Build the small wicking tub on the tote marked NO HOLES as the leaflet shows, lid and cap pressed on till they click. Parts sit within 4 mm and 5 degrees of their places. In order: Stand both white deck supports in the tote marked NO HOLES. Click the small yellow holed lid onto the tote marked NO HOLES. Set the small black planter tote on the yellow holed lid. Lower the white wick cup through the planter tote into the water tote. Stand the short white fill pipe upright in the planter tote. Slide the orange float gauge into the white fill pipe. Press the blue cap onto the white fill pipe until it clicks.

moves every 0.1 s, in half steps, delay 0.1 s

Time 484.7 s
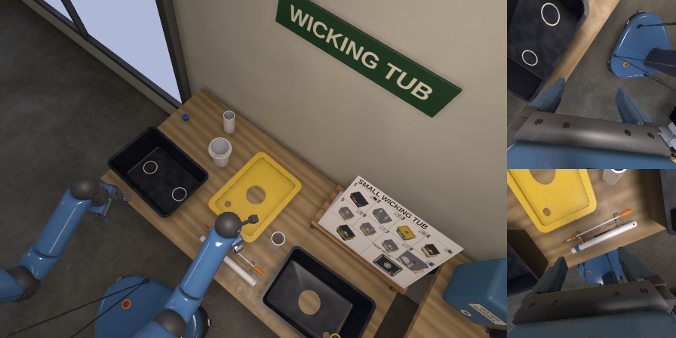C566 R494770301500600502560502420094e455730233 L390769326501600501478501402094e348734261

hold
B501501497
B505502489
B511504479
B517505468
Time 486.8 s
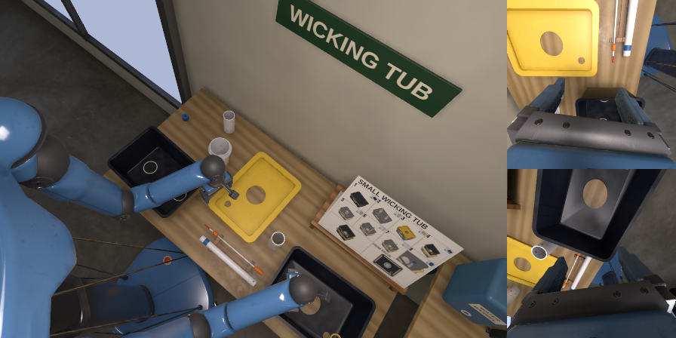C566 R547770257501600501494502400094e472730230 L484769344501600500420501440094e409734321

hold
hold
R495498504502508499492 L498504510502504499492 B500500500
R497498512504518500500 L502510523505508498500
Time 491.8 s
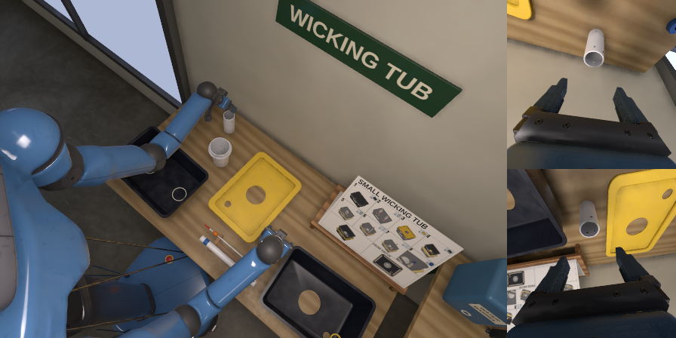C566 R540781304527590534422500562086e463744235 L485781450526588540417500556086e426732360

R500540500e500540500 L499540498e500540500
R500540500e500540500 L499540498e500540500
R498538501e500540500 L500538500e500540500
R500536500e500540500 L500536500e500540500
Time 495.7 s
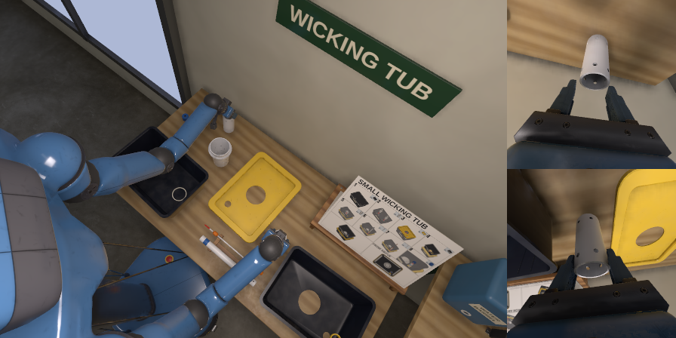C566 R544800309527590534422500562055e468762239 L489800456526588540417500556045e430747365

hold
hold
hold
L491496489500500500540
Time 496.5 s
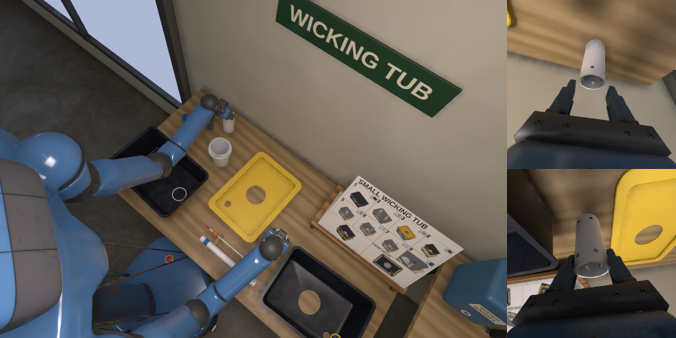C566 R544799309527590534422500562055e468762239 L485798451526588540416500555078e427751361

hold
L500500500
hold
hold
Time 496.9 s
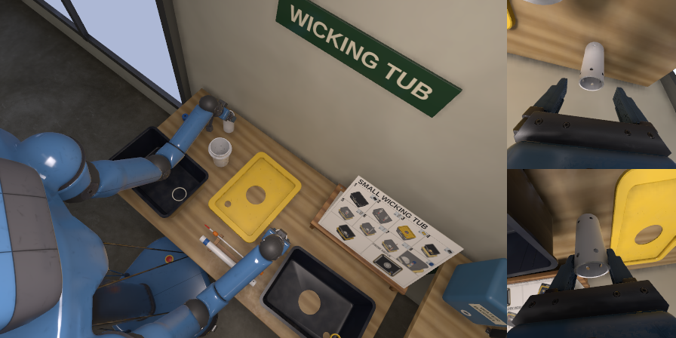C566 R544799309527590534422500562055e468762239 L485798451525588540416500554086e426752360

hold
L503514507
L508532514
L513542519
L513546520
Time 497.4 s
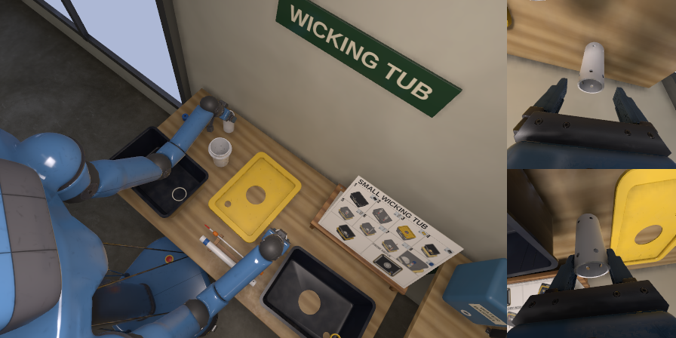C566 R544799309527590534422500562055e468762239 L486803453525588540416500554086e428749363

L513540519
L507528512
L502512505
hold
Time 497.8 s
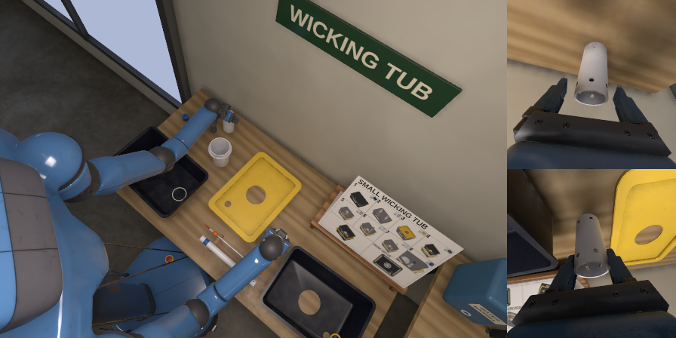C566 R544799309527590534422500562055e468762239 L488811456525588540416500554086e430746367

L500498500
L500500500499500498460
L500500500500500500460
L500498500500500500460
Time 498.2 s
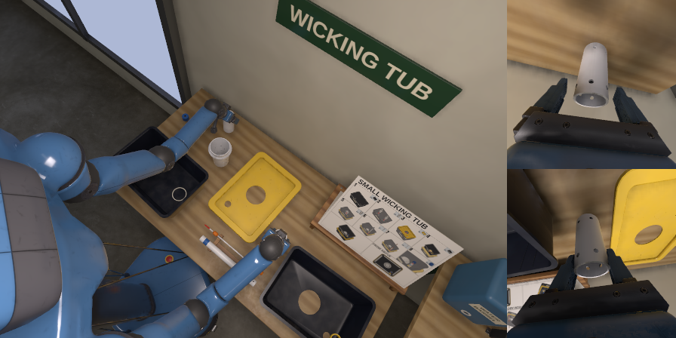C566 R544799309527590534422500562055e468762239 L488811456526588540416500554086e430746367

hold
L500498500500500500460
hold
hold
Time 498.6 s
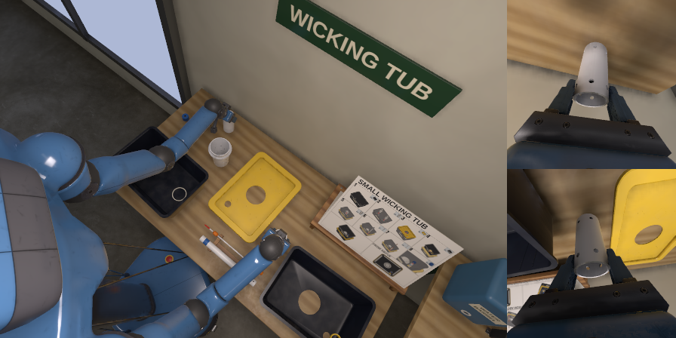C566 R544799309527590534422500562055e468762239 L488811456526588540416500554055e430746367

hold
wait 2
L499486498
L499470498
L500456500
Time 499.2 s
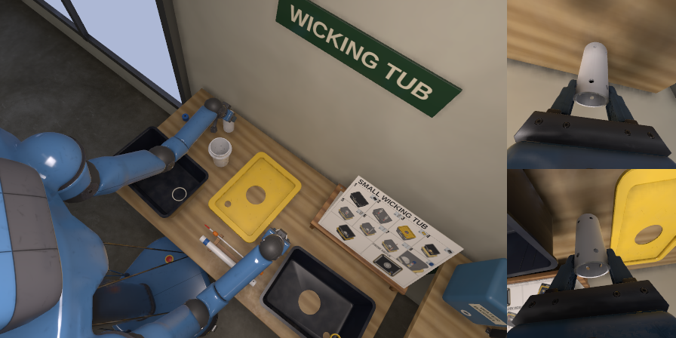C566 R544799309527590534422500562055e468762239 L488808456526588540416500554054e430746366

L500452500
L498460501
L498472501
L500484500
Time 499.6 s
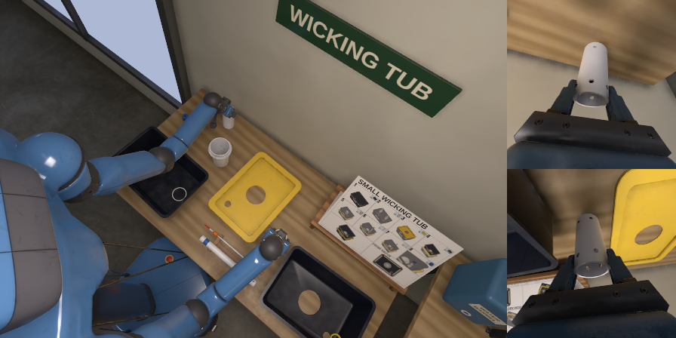C566 R544799309527590534422500562055e468762239 L488799456526588540416500554054e430747366

hold
hold
hold
B500500503
B500500511
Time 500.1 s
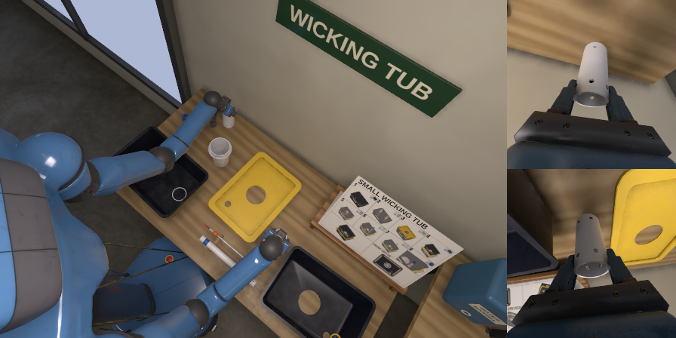C566 R544799310527590534421500562055e468762239 L487799457525588540416500554054e430747366

B500500524
B500500537
B499501547
B499501556
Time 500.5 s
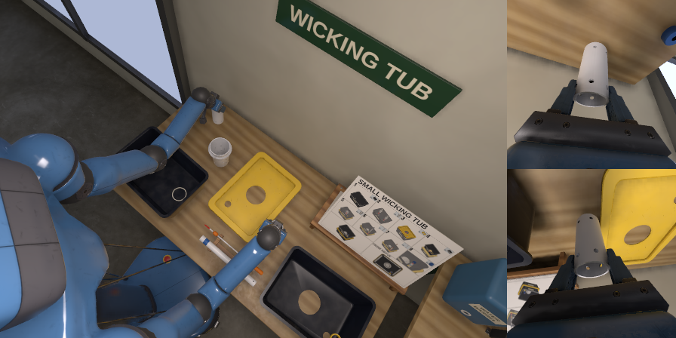C566 R537799327522590537414500552055e470762246 L462799466520588543410500543054e418747368

B499501564
B499500570
B499500573
B500500574
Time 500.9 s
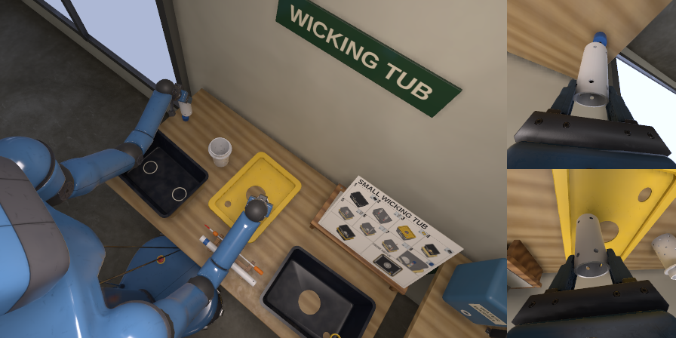C566 R521799351515590541406500535055e471762260 L422799473512588546403500525054e395747369

B500501574
B499501570
B499501565
B499500559
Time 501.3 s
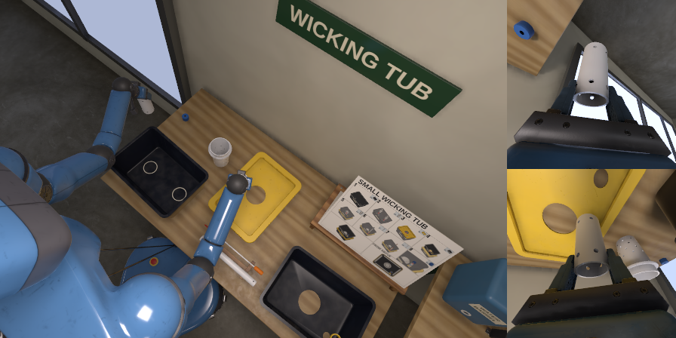C566 R496799376505590543401500511055e469762275 L370799471501588547400500501054e371747364

B500500550
B500500539
B500500527
B500500515
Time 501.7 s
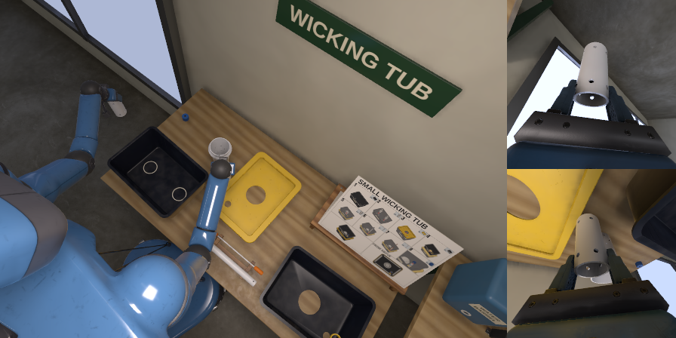C566 R483799385500590543400500501055e467762283 L349799466496588547400500491054e358747359

hold
hold
hold
hold
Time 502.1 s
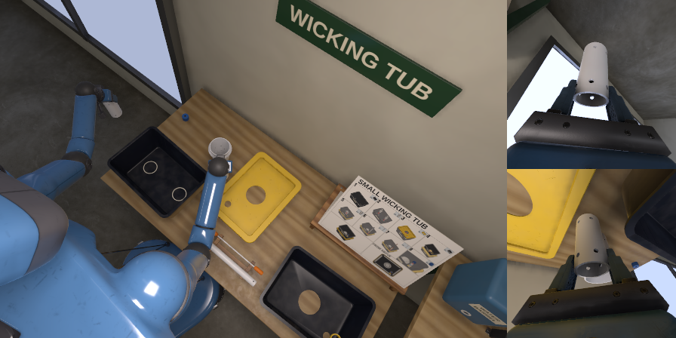C566 R482799386500590544400500500055e466762283 L347799466495588547400500490054e358747359

hold
R498480496501498497500 L511486484500502500500
R499460494502498495500 L524470465502506499500
R498442490502498495500 L538458448502508499500
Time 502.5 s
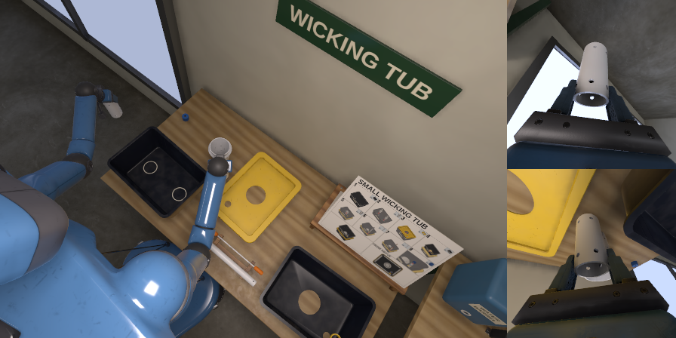C566 R482794385502590544400502499055e466762283 L351795461497588548400500493054e359750355

R494430485504496494500 L545450439502508499500
R486420484503494492500 L550444430502510499500
R476418484501494493500 L555444426502510499500
R460424485501496497500 L557446425502510499500
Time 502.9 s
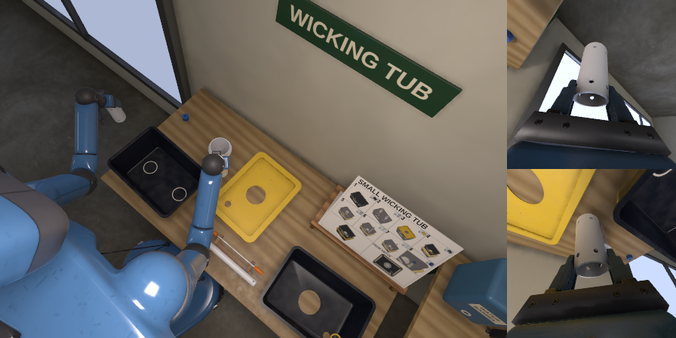C566 R478776381504589546400507495055e465762284 L362782446501587550400501500054e362757343

R444436481500496500500 L559446426499510498500
R429458479500494504500 L558448424498510496500
R417478475499492507500 L560452423498512496500
R414502472500490509500 L565460419497512497500
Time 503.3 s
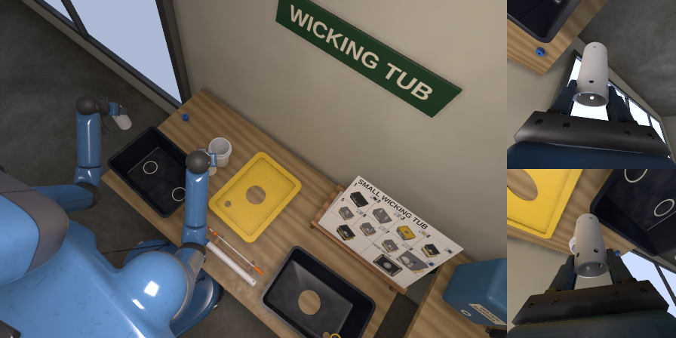C566 R464769377500589546400504491055e462762284 L374773431506587549400502507054e366761333

R415520472500488509500 L566470416494514496500
R421536474499488507500 L565486415496516495500
R427550473498490505500 L564506413496520495500
R436560474499490503500 L556536419496520500500
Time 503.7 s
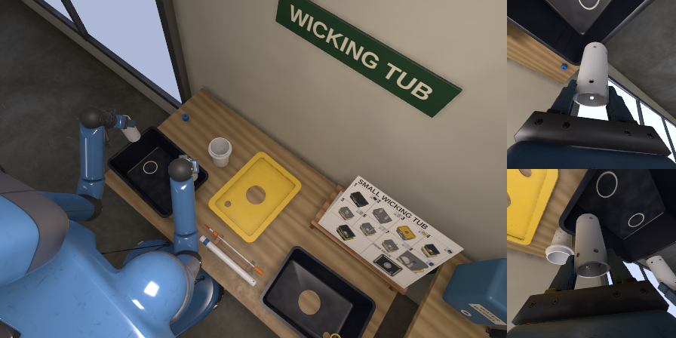C566 R446776371492589545401499483055e458764276 L388770412514588545402505519054e367764322

R445564474498490501500 L546562430499518503500
R450568476497492499500 L530584445502514504500
R457572477497494499500 L517594460504510505500
R470568482497494499500 L508592474504508505500
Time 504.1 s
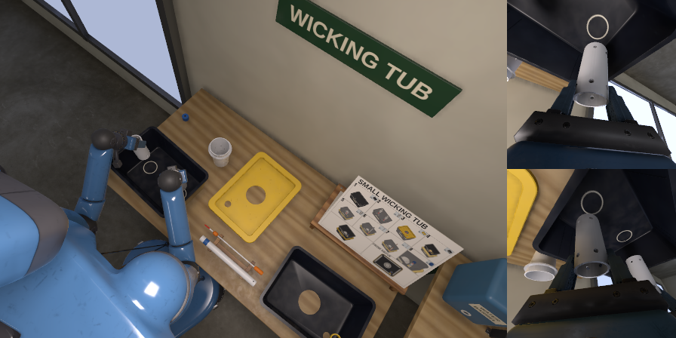C566 R435792366490590543403500477055e458766267 L395787400516588544405502530054e364767304

R481558491 L504582485502506504500
R489544496 L503562492501502502500
R497530499 L501542497
R502514499 L499520498
